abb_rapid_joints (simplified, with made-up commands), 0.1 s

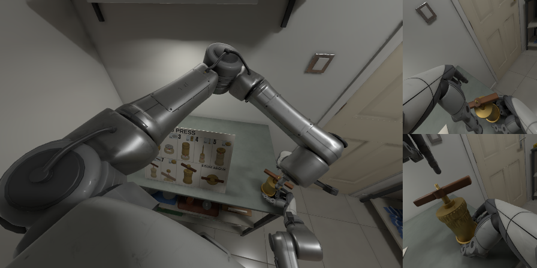R joints -13 15 -29 114 -1 -31 79, 504 -108 16, 36 77 -52, 91 -42 -1, 37, tips 13 15 134, 16 88 135, 7 48 68, -11 46 60. L joints 96 20 -92 104 -126 80 -66, 507 -102 176, 2 -3 -100, -100 -2 -2, 74, tips 9 10 133, 16 -113 134, 6 -47 80, -11 -43 71. Torso joints 843. Base. Head 32 47. Camera 121 41 682, 58 36 -73, 53 -85 0
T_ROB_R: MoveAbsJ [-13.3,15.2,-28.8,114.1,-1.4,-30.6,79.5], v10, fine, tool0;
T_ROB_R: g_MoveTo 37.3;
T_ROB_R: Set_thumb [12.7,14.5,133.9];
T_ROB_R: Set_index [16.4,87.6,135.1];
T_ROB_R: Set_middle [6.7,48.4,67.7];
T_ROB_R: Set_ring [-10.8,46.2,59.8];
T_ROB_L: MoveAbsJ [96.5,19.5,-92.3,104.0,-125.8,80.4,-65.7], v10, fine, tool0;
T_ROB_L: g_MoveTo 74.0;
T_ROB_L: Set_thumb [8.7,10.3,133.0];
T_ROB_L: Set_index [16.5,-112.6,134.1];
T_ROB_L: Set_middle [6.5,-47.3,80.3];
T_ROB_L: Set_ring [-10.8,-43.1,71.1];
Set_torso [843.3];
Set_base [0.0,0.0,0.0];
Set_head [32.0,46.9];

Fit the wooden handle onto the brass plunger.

T_ROB_R: MoveAbsJ [-13.5,15.0,-28.7,113.6,-1.9,-29.9,79.1], v30, fine, tool0;
T_ROB_R: g_MoveTo 22.0;
T_ROB_R: Set_thumb [13.7,40.5,129.9];
T_ROB_R: Set_index [19.5,59.4,129.9];
T_ROB_R: Set_middle [6.7,48.2,67.9];
T_ROB_R: Set_ring [-10.8,46.1,60.2];
T_ROB_L: MoveAbsJ [97.5,21.2,-91.6,105.5,-124.9,80.6,-65.9], v80, fine, tool0;
T_ROB_L: g_MoveTo 64.6;
T_ROB_L: Set_thumb [9.7,4.3,134.0];
T_ROB_L: Set_index [16.5,-102.6,135.1];
T_ROB_L: Set_middle [6.4,-46.7,80.8];
T_ROB_L: Set_ring [-10.8,-43.9,70.7];
Set_base [0.1,0.3,0.0];
